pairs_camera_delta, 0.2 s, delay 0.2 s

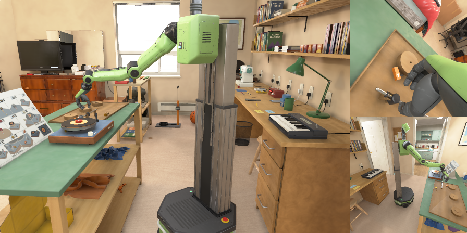R -596 -64 1622, 22 86 46, -94 7 32, 35, tips 15 22 124, 24 71 125, 6 72 125, -10 40 66. Base. Camera 475, 0 -96 -27

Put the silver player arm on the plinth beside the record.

position x=+3 y=+22 z=+8 rotation rx=-0.6 ry=+0.2 rz=+0.3 grip=-1 thumb thumb_x=+0 thumb_y=+0 thumb_z=+0 index index_x=+0 index_y=+0 index_z=+0 middle middle_x=+0 middle_y=-1 middle_z=+0 ring ring_x=+0 ring_y=+0 ring_z=+0 | base forward=+0 left=+0 turn_left=+0.0
